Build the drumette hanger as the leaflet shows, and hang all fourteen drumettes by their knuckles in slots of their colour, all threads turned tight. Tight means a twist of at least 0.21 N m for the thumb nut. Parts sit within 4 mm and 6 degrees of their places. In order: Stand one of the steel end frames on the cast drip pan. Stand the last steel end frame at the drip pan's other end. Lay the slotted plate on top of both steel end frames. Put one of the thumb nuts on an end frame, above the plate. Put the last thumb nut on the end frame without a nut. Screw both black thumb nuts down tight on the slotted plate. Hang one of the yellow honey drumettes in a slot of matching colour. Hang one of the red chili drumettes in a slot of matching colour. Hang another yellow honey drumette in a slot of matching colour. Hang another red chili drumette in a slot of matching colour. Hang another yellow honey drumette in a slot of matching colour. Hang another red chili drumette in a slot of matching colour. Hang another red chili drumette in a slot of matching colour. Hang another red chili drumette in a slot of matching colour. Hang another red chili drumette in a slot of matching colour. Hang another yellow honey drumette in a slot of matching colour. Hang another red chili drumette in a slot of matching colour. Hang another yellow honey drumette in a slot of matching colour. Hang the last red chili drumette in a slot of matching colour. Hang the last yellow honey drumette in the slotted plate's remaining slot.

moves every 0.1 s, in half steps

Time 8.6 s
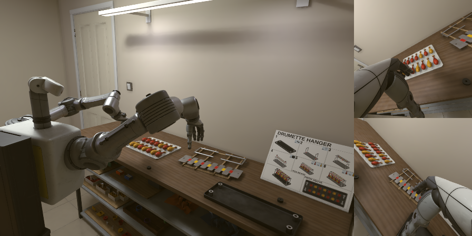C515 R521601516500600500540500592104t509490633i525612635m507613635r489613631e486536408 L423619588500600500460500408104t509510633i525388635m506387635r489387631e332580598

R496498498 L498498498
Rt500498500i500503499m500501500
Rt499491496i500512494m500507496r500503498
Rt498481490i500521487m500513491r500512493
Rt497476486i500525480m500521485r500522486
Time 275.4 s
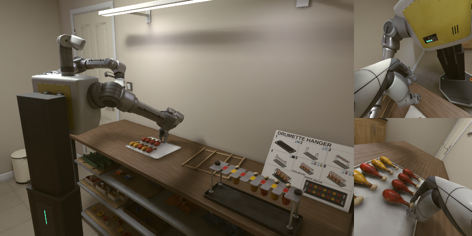C515 R475661673492599489424501565006t516534634i517566635m507548570r489545561e487593580 L407572614500600500473500596035t514475634i525423636m507424635r489456571e322519669

R489458485551500461500t500509498m500501498r500501499
R487460487550500459500
R487460489547500462500
R487458491543500466500
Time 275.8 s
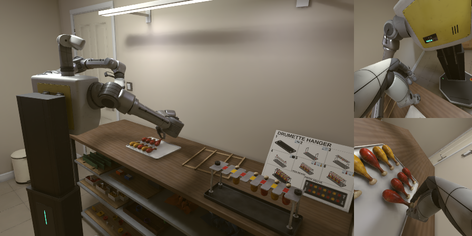C515 R474653672517597519424501565007t516534634i517566635m507549568r489546561e495597560 L407571613500600500473500596035t514475634i525423636m507424635r489456571e322519669

R489452489539500468500
R491444487534500473500
R503436484516502480500
R520434480495506490500
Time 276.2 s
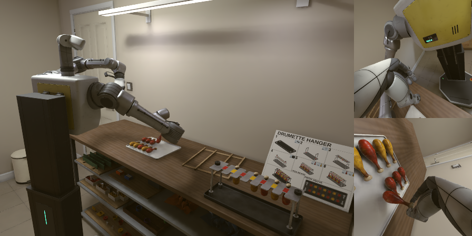C515 R474641670537583542424501565007t516534634i517566635m507549568r489546561e496601549 L407571614500600500473500596035t514475634i525423636m507424635r489456571e322519670

R545434468474512498500
R568438454460520504500
R583444440454528506500
R590454429453534510500
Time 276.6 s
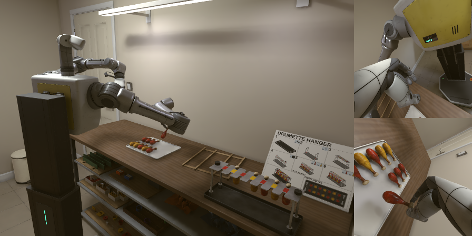C515 R484630662540589522431514571007t516534634i517566635m507549568r489546561e504585550 L407572614500600500473500596035t514475634i525423636m507424635r489456571e322519670

R595460423457540512500
R597466421463544513500
R599472419471550513500
R599476417475554512500
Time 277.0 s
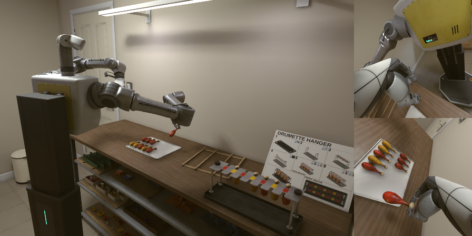C515 R506623643531594483454530584007t516534634i517566635m507549568r489546561e510573545 L407571614500600500473500596035t514475634i525423636m507424635r489456571e322519669

R596482413481556510500t500507498i501493498r500501500
R596486411487558507500t500508498i501492498
R594488409490560503500t500507498i501493498
R592490407492562501500t500505499i500496499m500499501r500499501
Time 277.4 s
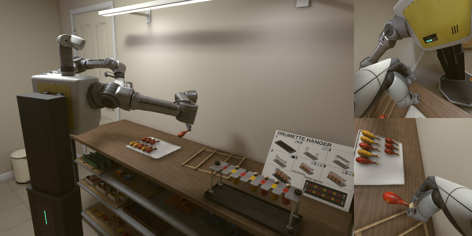C515 R525620624513592464489538592007t516534634i517566636m507549568r489547560e513566532 L407572614500600500473500596035t514475634i525423636m507424635r489456571e322519670

R590492405494562497500t500504499m500499503r500499503
R590492403493562495500t500504499m500499504r500498503
R585494400495562492500t500506498
R583496398495562488500t500505499
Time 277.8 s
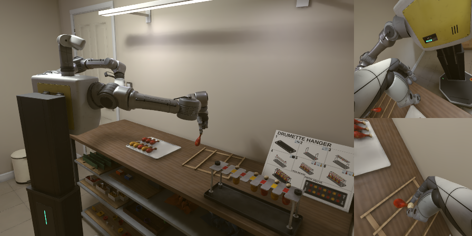C515 R544619603497591458531541586006t516535634i517566636m507548572r489545563e513558518 L407571614500600500473500596035t514475634i525423636m507424635r489456571e322519670

R579498396495562486500t500504499r500500501
R577498397493562485500t500502500i501497499m499500501
R573500395490560483500t500502499i501497499
R558500414490548483500t500499501i500500501m499499508r500499507
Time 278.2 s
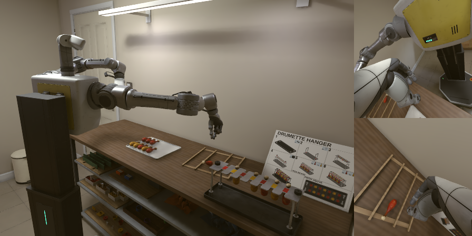C515 R560619582487590457569539561000t517539633i518561634m507548573r489545564e512551507 L407571614500600500473500596035t514475634i525423636m507424635r489456571e322519670

R528500453493526491500t500501501i499500501
Ri499499501m500500506
Rt500504500i500496500
R496496498500500500500t501504500i501496500
